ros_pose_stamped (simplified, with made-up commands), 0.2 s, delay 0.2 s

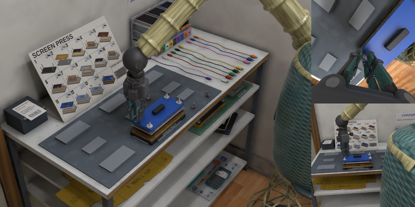R 670 186 107, 0 0 -100, -99 -16 0, 17. Base. Camera 80 1346 1107, 33 -74 -59, -91 -40 0
pose: {position: {x: 0.6704, y: 0.1865, z: 0.1073}, orientation: {x: 0.762, y: -0.648, z: 0.002, w: 0.000}}
gripper: {position: 0.0173}
base: {forward: 0.0000, left: 0.0000, turn_left: 0.000}

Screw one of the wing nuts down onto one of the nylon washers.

pose: {position: {x: 0.6719, y: 0.1859, z: 0.1071}, orientation: {x: 0.642, y: -0.767, z: 0.002, w: 0.000}}
gripper: {position: 0.0170}
